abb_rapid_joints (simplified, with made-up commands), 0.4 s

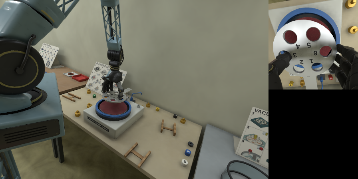R joints -30 36 6 121 -13 23 -59, 518 311 200, 3 -1 -100, -27 96 -2, 116, tips 0 -70 176, 30 67 178, 0 69 178, -30 60 178. Torso joints 647. Base. Camera 162 -456 630, 52 75 -41, 85 -51 13
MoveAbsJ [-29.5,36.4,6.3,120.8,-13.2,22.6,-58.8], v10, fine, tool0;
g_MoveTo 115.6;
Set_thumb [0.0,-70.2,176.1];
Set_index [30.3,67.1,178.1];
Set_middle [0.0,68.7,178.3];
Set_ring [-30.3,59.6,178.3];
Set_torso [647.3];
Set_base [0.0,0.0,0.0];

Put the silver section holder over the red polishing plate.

MoveAbsJ [-30.9,39.0,4.8,120.8,-14.2,19.7,-57.5], v80, fine, tool0;
g_MoveTo 100.7;
Set_thumb [0.0,-43.9,176.1];
Set_index [30.3,52.5,179.0];
Set_middle [0.0,55.2,179.3];
Set_ring [-30.3,44.2,178.1];
